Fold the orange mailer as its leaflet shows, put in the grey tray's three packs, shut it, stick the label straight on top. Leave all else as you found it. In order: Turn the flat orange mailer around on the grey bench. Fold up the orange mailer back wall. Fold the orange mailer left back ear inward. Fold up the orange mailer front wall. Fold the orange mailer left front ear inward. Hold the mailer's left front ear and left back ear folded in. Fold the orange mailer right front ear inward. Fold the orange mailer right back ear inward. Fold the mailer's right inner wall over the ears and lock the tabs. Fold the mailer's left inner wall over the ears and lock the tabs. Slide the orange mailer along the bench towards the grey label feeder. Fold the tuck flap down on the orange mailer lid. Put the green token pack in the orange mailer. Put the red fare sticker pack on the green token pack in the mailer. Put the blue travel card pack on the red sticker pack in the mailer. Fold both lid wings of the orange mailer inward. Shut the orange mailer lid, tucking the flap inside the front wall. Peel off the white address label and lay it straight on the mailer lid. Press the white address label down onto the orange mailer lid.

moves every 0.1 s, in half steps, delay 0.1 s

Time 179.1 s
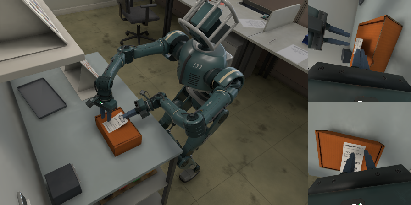C543 R452716441498600491415504553027e470668520 L470719451411536471531593521000e548672403

R505546492 L502508501e500502500
R500538500
R500526500 L500500500500500500516
R500512500 L500496500
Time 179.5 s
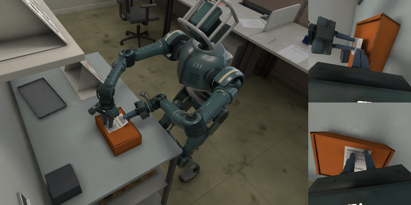C543 R453723440498600490415504553027e471671519 L470720451411536471531593521000e548672403

L502494501
L512494503
L525496506
L540496511
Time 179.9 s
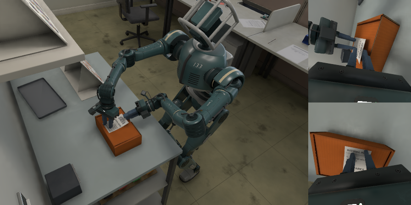C543 R453723440498600490415503553027e471671519 L472719452411536471531593521016e548672403

L548492509501500498540e506490494
L543480477503506492540e540466466
L530466441503512488540e587448437
R500502500e499494502 L522458420507516485540e617436432
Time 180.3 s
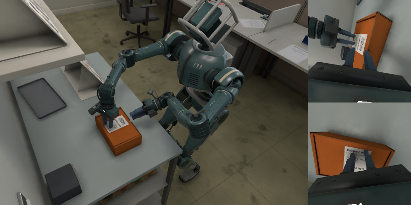C543 R453723440498599490415503553027e471671519 L481716450412539474534592521031e552669400

R505492503 L521458418507516485540e625436442
R529490518 L525458419507516485540e629442456
R554496534 L532462423507516485540e631452469
R546510529 L539460435506514487540
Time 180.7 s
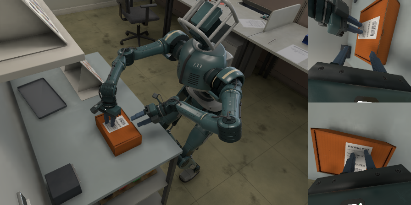C543 R457722443498600490415503553027e469670521 L486708433414549486546586521067e577657388

R523520517 L543466447505512489538
R507516504 L545474460504512490500
L541478469504510493500
R502502501 L525488483
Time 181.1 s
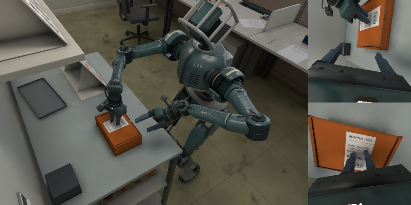C543 R461723446497599490415503553028e467671527 L495701422417556496554582520103e600650386

R507492504
R530488519 L500502500499500497500
R551492535
R545510531
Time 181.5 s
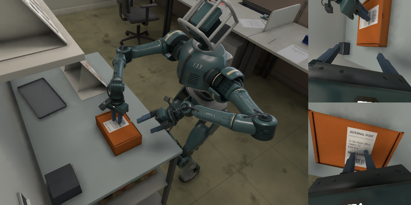C543 R465722448498599490415503553027e466671528 L498700421418557498555581520109e606650386

R522524514
R508522503
R503510502
R503490502
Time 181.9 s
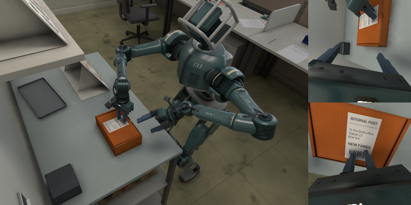C543 R469723451497599490416503553028e465672532 L498699421418557497556581520109e606650386

R501466506501500498540
R495438518498500499540
R488428537500500500540e490462534
R481438559501500498540e485468554
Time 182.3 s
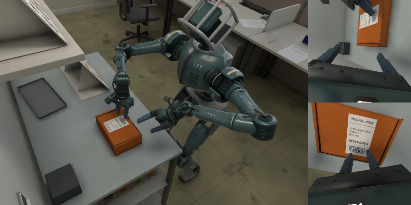C543 R469715454498599490415503553043e464670534 L498700421418557497556581520109e606650386

R479452574501500498540e484476570
R478466576500500500540
R481472568500500500540
R485478557501500498536
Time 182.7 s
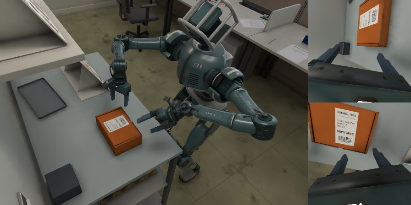C543 R465706469498599490415503553079e461664547 L498700421418557498556581520109e606650386

R487482546
R491490525
hold
R500500500
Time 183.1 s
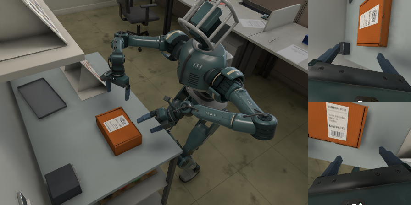C543 R462702476498599490415504553110e460663556 L498700421418557497556581520109e606650386

hold
hold
hold
hold
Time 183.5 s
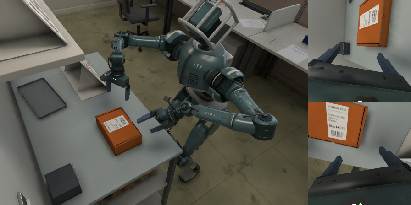C543 R462702476498600490415504553110e460663556 L498700421418557497556581520109e606650386

hold
hold
hold
hold
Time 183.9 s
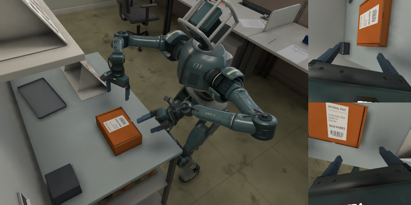C543 R462702476498600490415504553110e460663556 L498700421418557497556581520109e606650386

done
